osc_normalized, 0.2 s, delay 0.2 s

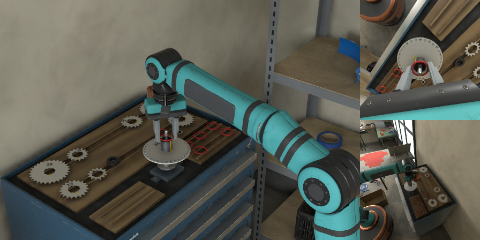R 644 -343 129, 0 0 -100, 87 50 0, 40. Camera 216 1048 1073, 23 -82 -52, -96 -26 -1

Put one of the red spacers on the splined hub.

[0.005, 0.001, -0.021, 0.000, 0.000, 0.000, 0.44]
